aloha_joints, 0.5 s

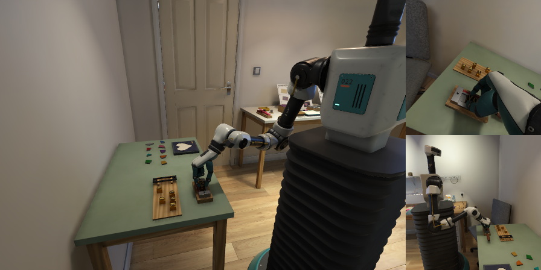R joints -9 20 121 14 -67 34, 417 -283 828, 11 25 -96, 95 -30 3, 6, tips 16 33 124, 16 63 125, 7 45 63, -10 43 56, -22 42 51. Torso joints 353. Camera 721 270 1280, -45 -82 -36, -88 48 0
[-0.157, 0.356, 2.116, 0.251, -1.176, 0.589, 0.06, 0.016, 0.033, 0.124, 0.016, 0.063, 0.125, 0.007, 0.045, 0.063, -0.010, 0.043, 0.056, -0.022, 0.042, 0.051, 0.353]

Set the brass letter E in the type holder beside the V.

[0.098, 0.242, 1.928, 0.254, -1.248, 0.446, 0.07, 0.016, 0.031, 0.124, 0.016, 0.062, 0.125, 0.006, 0.043, 0.069, -0.010, 0.042, 0.060, -0.022, 0.041, 0.055, 0.353]
